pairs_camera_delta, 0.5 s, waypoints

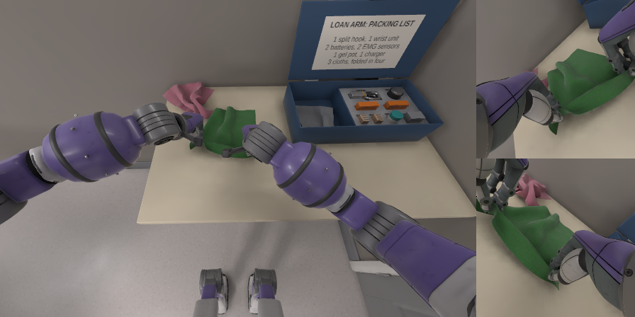R 34 -28 593, 0 49 87, -6 -87 49, 0, tips 15 37 125, 23 51 126, 3 52 126, -13 47 122. L -127 -59 579, 0 49 87, -22 85 -48, 0, tips 15 -38 126, 21 -53 126, 4 -52 126, -12 -47 122. Base. Head 0 60. Camera 1286, 0 -50 -87

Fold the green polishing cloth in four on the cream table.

R: position x=+6 y=-27 z=-35 rotation rx=+2.9 ry=-0.1 rz=+0.0 thumb thumb_x=+3 thumb_y=+22 thumb_z=-8 index index_x=-2 index_y=-11 index_z=-4 middle middle_x=+1 middle_y=-8 middle_z=-4 ring ring_x=+0 ring_y=+0 ring_z=+0 | L: position x=-7 y=-13 z=-26 rotation rx=+3.2 ry=-0.6 rz=-2.1 thumb thumb_x=+2 thumb_y=-23 thumb_z=-9 index index_x=+0 index_y=+14 index_z=-5 middle middle_x=+0 middle_y=+6 middle_z=-3 ring ring_x=+0 ring_y=+0 ring_z=+0 | base forward=+0 left=+0 turn_left=+0.0
